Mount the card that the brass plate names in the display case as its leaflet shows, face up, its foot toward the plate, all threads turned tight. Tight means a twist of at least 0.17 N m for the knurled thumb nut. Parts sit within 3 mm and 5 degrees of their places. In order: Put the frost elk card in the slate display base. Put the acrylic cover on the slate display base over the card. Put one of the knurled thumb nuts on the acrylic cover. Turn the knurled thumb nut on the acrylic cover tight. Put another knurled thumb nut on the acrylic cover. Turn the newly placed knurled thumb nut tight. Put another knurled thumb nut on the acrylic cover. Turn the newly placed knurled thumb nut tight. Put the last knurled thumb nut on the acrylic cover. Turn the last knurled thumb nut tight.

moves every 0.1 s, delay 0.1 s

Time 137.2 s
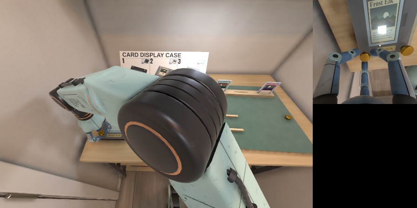C551 R435624312500600500577500436031t500477646i520512647m480511647e504528271

R500500499500526500500t500505500i495497500m504498500
R500500499501545500500t500499500i495497500m500500499
R500500500501554500500t500504498i495498498m504497498
R500500500500555500500t500509497i491496496m509493496
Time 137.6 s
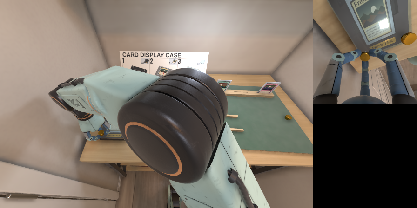C551 R435624312500600501547501412022t500481647i517509648m484510647e504528270

R500500500500555500500t500513495i487494493m513491494
R500500500500556500500i487494493
R500500499500556500500m512490493
R500500499500556500500
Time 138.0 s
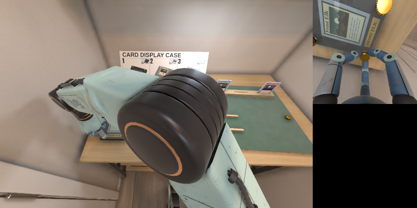C551 R435624312500600500465500406019t500482647i516508647m485510647e504528270

R500500500500556500500
R500500500500555500500
R500500500500556500500
R500500500500556500500
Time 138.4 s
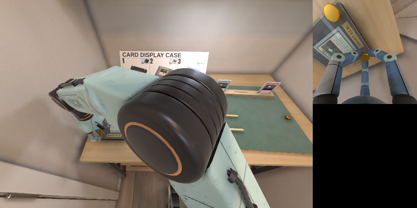C551 R435624312500600500407500464019t500482647i515508647m485510647e504528270

R500500500500555500500
R500500500500555500500
R500500500501555500500
R500500500501556501500i487495493m511489493
